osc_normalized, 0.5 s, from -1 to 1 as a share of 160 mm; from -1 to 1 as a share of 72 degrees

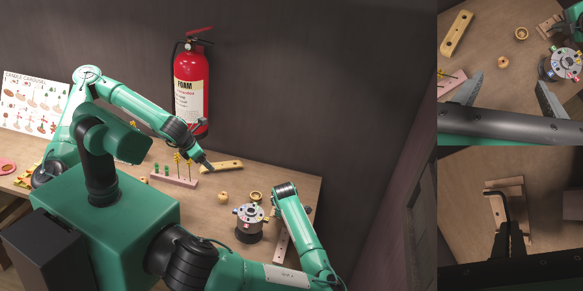R 682 -242 39, 48 12 -87, -85 -21 -49, 4. L 522 32 268, 51 -25 -82, -48 -87 -3, 80. Base. Camera -334 -578 1085, 68 44 -58, 56 -83 3

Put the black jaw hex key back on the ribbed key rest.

[0.003, 0.001, -0.076, 0.001, 0.002, 0.007, 1.00, 0.000, 0.000, 0.000, 0.000, 0.000, 0.000, -0.46, 0.000, 0.000, 0.000]
